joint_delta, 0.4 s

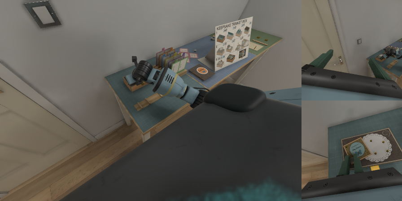R joints 62 29 -37 96 -158 75 35, 647 -234 73, 67 2 -75, 2 -100 -1, 13. L joints 49 64 55 123 -77 85 -16, 338 432 551, 87 -48 -7, -47 -79 -39, 110. Torso joints 433. Base. Head -34 53. Camera 161 -42 534, 50 -34 -80, -56 -83 0

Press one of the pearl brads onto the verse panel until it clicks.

R498499499497497496500487 L499499500500500500500500 B500500500 E500500
